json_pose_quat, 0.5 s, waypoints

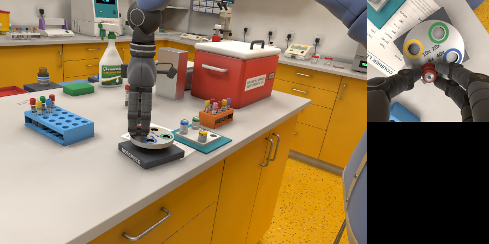R 671 21 79, -1 0 -100, -49 87 0, 21, tips 0 -22 177, 15 22 178, -15 22 179. Base. Camera 298 658 380, 34 -87 -36, -91 -40 10
{"arm": {"position": [0.671, 0.021, 0.079], "rotation": [0.003, 0.255, -0.967, 0.000], "gripper": 0.021, "thumb": [0.000, -0.022, 0.177], "index": [0.015, 0.022, 0.178], "middle": [-0.015, 0.022, 0.179]}, "base": [0.000, 0.000, 0.000]}

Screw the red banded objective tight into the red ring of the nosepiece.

{"arm": {"position": [0.671, 0.021, 0.077], "rotation": [0.003, 0.203, -0.979, 0.000], "gripper": 0.014, "thumb": [0.000, -0.018, 0.176], "index": [0.015, 0.018, 0.178], "middle": [-0.015, 0.021, 0.178]}}
